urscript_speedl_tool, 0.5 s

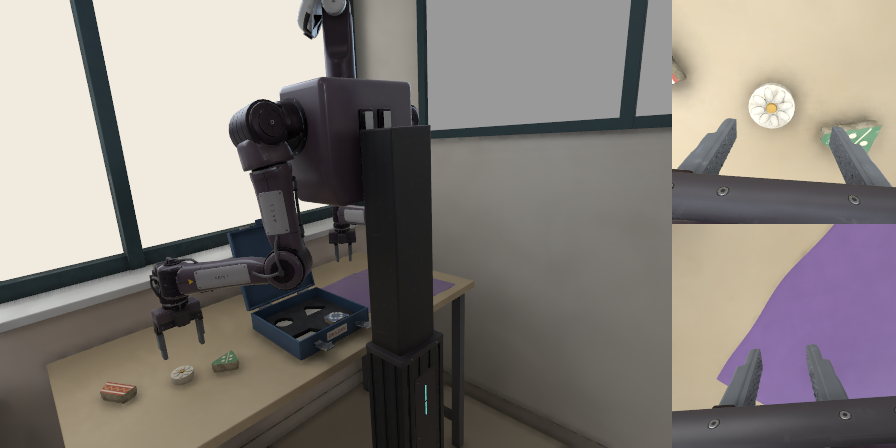R -3 504 1488, 0 100 0, 100 0 -6, 41. L -447 520 895, 0 100 0, 74 0 67, 87. Base. Camera 612, -2 23 97, 100 7 0

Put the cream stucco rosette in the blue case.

speedl(in_tool([0.000, 0.000, 0.000, 0.00, 0.00, 0.00]), a=5) # right
rq_move(160) # right
speedl(in_tool([0.006, -0.026, 0.001, 0.00, 0.00, 0.00]), a=5) # left
rq_move(54) # left
set_base([0.000, 0.000, 0.000])
